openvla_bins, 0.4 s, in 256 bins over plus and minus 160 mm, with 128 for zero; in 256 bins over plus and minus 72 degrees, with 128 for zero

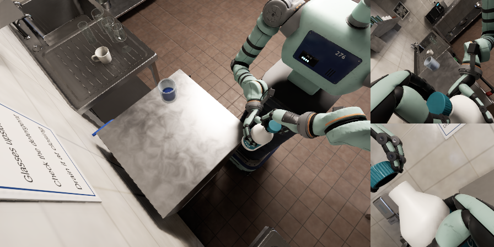R 275 57 697, 46 85 -25, -89 44 -15, 63, tips 10 -8 103, 17 69 105, 3 66 107. L 271 8 600, 0 36 93, 80 55 -21, 31, tips 13 -12 105, 17 -57 106, 3 -54 105. Camera 1891, -4 -39 -92

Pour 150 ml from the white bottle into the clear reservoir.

128 128 128 128 128 128 150 128 128 128 128 128 128 128 128 128 128 124 119 128 128 128 50 128 128 128 128 128 128 128 128 128
